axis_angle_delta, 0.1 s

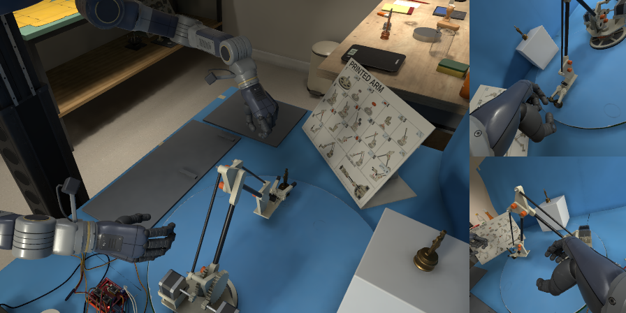R 463 -154 190, 8 85 -51, 100 -8 2, 50, tips 15 14 124, 21 79 125, 4 79 125, -13 80 121, -28 82 110. L 540 229 193, 4 1 -100, -87 50 -3, 8, tips 17 -30 107, 18 -64 108, 6 -43 74, -10 -41 66, -21 -39 60. Base. Camera 838 -548 816, -33 69 -65, 90 43 -1

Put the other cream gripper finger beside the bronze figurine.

right position: -0.7 0.6 0.5; rotation: -1.00 -0.08 0.00 1.6; gripper: 7.5; thumb: 0.0 -1.4 0.0; index: 0.0 1.4 0.0; middle: 0.0 1.4 0.0; ring: 0.0 1.4 0.0; little: 0.1 1.1 -0.2
left position: -1.0 0.1 0.3; gripper: 2.7; thumb: -0.2 1.4 0.0; index: -0.2 -1.4 -0.1; middle: 0.0 0.0 0.0; ring: 0.0 0.0 -0.1; little: 0.0 0.0 0.0
base: 0.0 0.0 0.0
